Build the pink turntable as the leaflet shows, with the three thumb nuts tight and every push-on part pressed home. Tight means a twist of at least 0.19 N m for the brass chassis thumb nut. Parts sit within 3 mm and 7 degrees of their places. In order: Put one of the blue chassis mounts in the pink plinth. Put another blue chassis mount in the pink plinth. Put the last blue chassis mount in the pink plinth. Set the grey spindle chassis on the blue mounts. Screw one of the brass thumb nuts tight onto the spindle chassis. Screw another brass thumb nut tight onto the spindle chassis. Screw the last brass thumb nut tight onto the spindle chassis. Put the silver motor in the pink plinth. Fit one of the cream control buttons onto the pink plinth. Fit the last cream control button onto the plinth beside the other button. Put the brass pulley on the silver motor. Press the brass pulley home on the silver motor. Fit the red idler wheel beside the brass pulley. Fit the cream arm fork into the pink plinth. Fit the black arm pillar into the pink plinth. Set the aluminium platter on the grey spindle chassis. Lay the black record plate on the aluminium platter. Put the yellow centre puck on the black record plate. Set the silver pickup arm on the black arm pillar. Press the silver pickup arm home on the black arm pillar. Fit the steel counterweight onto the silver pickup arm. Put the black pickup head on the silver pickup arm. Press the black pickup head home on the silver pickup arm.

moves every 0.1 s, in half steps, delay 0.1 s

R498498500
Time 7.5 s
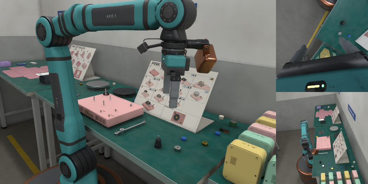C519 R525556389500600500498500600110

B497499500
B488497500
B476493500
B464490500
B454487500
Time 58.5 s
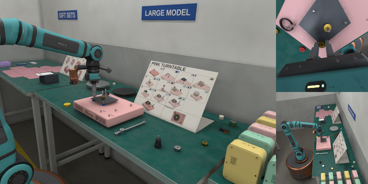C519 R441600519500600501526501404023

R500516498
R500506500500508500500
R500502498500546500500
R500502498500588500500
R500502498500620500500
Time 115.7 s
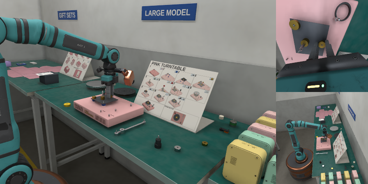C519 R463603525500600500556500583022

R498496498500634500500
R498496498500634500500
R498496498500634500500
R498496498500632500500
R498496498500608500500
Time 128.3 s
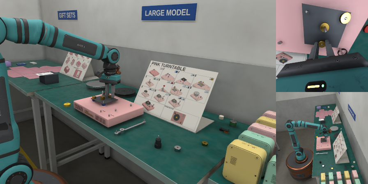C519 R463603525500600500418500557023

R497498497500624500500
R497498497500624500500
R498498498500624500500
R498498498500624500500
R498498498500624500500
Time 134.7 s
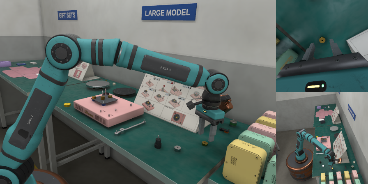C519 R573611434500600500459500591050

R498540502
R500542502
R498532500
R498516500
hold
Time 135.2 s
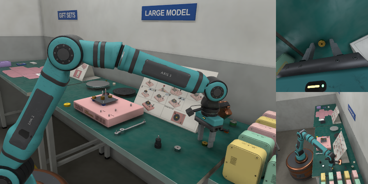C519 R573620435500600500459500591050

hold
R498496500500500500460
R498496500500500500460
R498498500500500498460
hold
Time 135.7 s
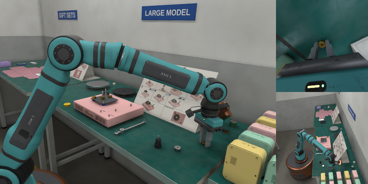C519 R573620435500600500459500591023

hold
hold
R498486500
R496472501500498500500
R482454510500488500500
R462448521500474500500
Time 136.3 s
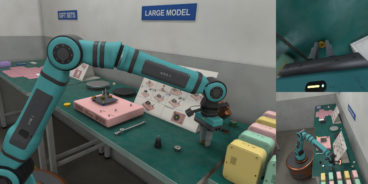C519 R573617435501600500459500591023

R431454540500454500500
R403464554500436500500
R381472567500422502500
R371474573500414502500
R367474576500410502500
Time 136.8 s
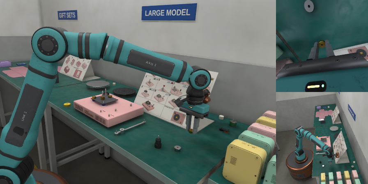C519 R554609446501600500424501565023

R367474576500410502500
R367474574500410502500
R367474574500410502500
R365474574502410502500
R365474576502410502500
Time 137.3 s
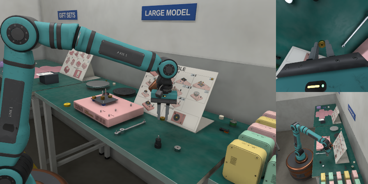C519 R525603463501600499400501499023

R365474576500410502500
R367474576500410502500
R367474574500410502500
R367474574500410502500
R365474576500410502500
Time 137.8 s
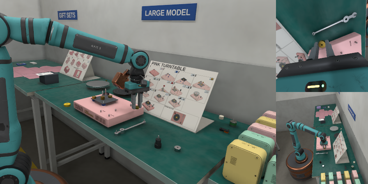C519 R495598481501600500425501434023

R367474576500410502500
R369474574500410502500
R374476570500414502500
R390482561500426502500
R414492547500442502500
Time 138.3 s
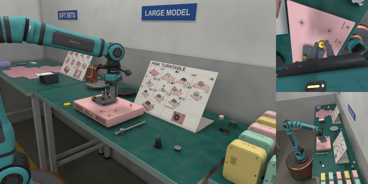C519 R466593498501600500484500401023

R445510530502462502500
R469524517502480502500
R487528507
R495524503
R498514500
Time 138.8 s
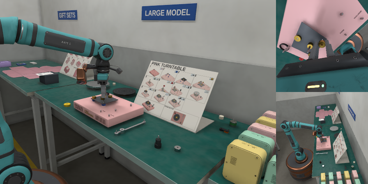C519 R457597503500600501507501400023

R498504500500500500500
hold
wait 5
R500498498
R499498496
hold
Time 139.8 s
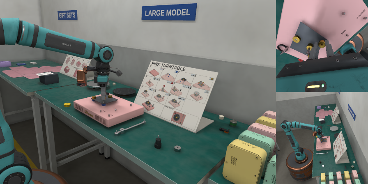C519 R457598504500600501507501400023

hold
hold
R498506498
R498514498
R498522498
R500522498
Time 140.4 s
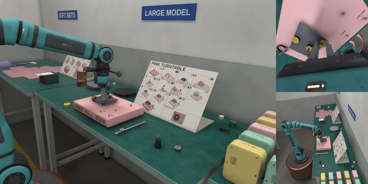C519 R457600503500600501507501400023

R500516498
R500506498500506498500
R500504498498544498500
R500504498498588500500
R500504498498620500500
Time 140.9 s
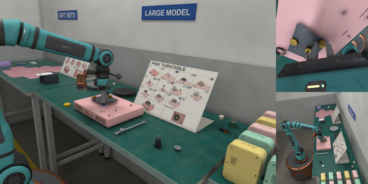C519 R457602503500600500492500400023

R500502498500630500500
R500502498500632500500
R500502498500632500500
R500502498500632498500
R499502496500632498500
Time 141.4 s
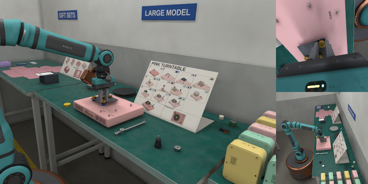C519 R457602503500600500412500453023

R499502496500632500500
R500502498500632500500
R500502498500634500500
R500502498500634498500
R500502498498632500500
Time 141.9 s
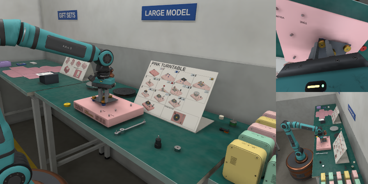C519 R457602503500600501414499552023

R499502496498632500500
R500502498498632500500
R500502498500632498500
R500502498500632498500
R500502498498632498500
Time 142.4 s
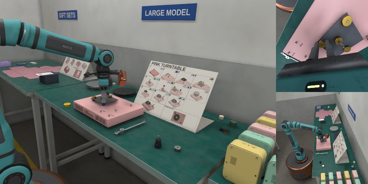C519 R457602503500600501500499600023

R500502498498632500500
R500502498498632500500
R500502498498632500500
R500502498498632500500
R500502498498632500500
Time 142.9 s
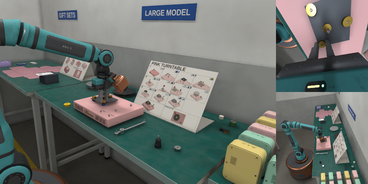C519 R457602503500600501585500552023

R500502498498632500500
R500502498498632500500
R500502498498626500500
R500502498498588500500
hold
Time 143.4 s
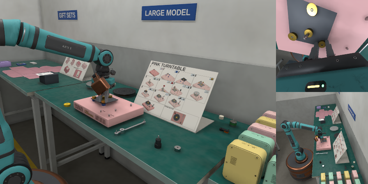C519 R457602503500600500590500456023

R500502498500512500500
hold
hold
R500502498500500500510
hold
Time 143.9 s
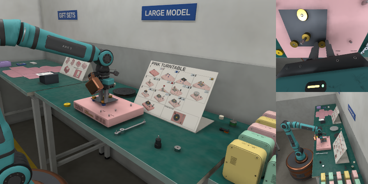C519 R457602503500600500585500447023

hold
hold
R498496498500492500500
R498496498500454500500
R498498498500410500500
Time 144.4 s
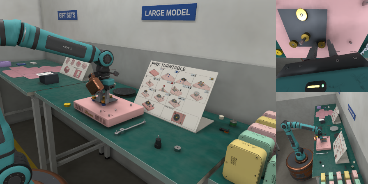C519 R457603503500600500589500454033

R498498498500380500500
R498498498500370500500
R498496498500366500500
R498498500502366500500
R498498500502366500500
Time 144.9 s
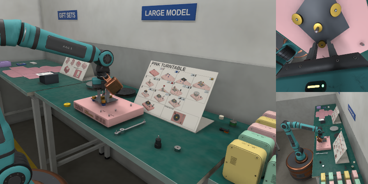C519 R457603503499600500587501550033

R498498498502368500500
R498496498500368500500
R500496498500368500500
R500498498502366500500
R500498498502366500500
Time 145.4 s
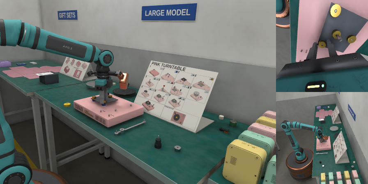C519 R457603503499600499501501600033

R498498498502368500500
R498498500500368500500
R498498498500368500500
R498498498500368500500
R498498498502368500500
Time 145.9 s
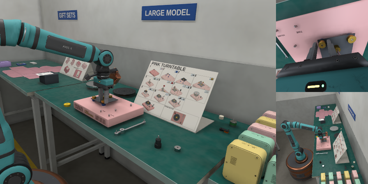C519 R457603503500600499414500551033

R498498498500366502500
R500498498500366502500
R500498500500368502500
R500498500500368500500
R498498498500368500500
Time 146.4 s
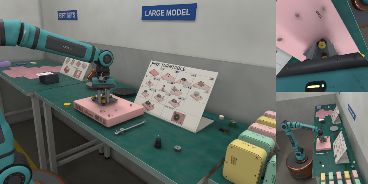C519 R457603503500600500413500451033

R498498498500366500500
R498498498500368500500
R498498500500368500500
R498498498500376500500
R498496498498412500500
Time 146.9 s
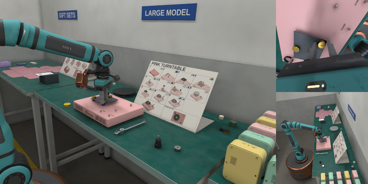C519 R457603503500600501497501400033

hold
hold
R500498500500500500467
hold
hold
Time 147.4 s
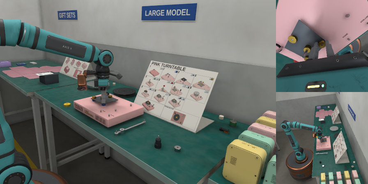C519 R457603503500600500516500401023

hold
R500498498500508500500
R500498498500546500500
R500498498500590500500
R500498498500622500500
R500498498500632500500
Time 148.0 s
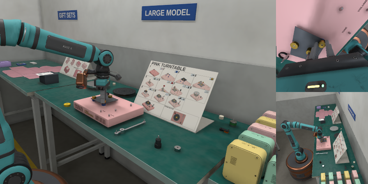C519 R457603503500600500472500404023

R500498498500636498500
R500498498500636498500
R500498498500636498500
R500498498500634498500
R499498496500634498500
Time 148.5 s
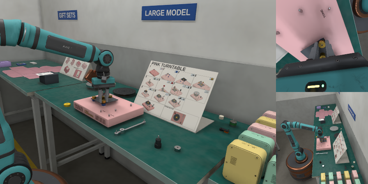C519 R457603503500600500403500476023

R499498496500634498500
R499498496500634498500
R499498496500636498500
R499498496500636498500
R499498496500636498500
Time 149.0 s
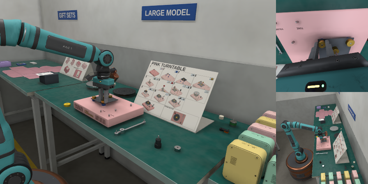C519 R457603503499600500431499572023

R497498497500634498500
R497498497498634498500
R497498497498634498500
R498498498498634500500
R498498498498634500500
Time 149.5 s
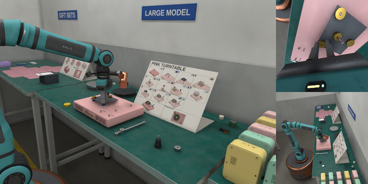C519 R457603503500600501527499596023

R498498498498634500500
R498498498498634500500
R498498498498634500500
R498498498498634500500
R498498498498632500500
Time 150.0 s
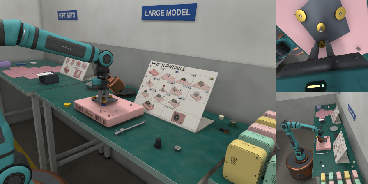C519 R457603503500600500597499524023

R498498498500632500500
R498498498500626502500
R500498498500588502500
hold
hold
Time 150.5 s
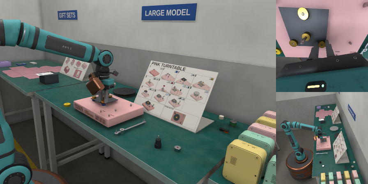C519 R457603503500600500585500447023

hold
R500498498500500500500
hold
hold
R500498498500498500510
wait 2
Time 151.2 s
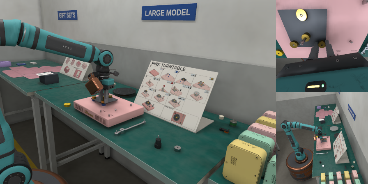C519 R457603503500600500585500447033

hold
R498496498500492500500
R498498498500454500500
R498498498500410500500
R498498500500380500500
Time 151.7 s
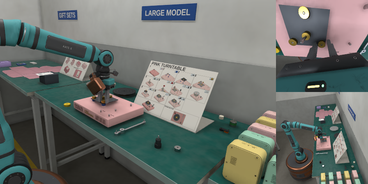C519 R457603503500600500595500470033

R498498500500370500500
R498498500502366500500
R498498498502366500500
R498496498502366500500
R498496498500368500500
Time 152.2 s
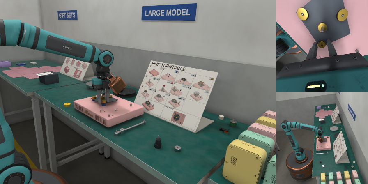C519 R457603503500600500575500567033

R500498498500368500500
R500498498500368500500
R500498498502366500500
R498498498502366500500
R498498498502368500500
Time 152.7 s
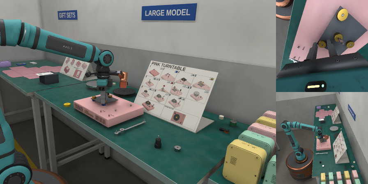C519 R457603503500600500480500598033

R498498498500368500500
R498498498500368500500
R498498500500366500500
R498498500502368502500
R500498498500368502500
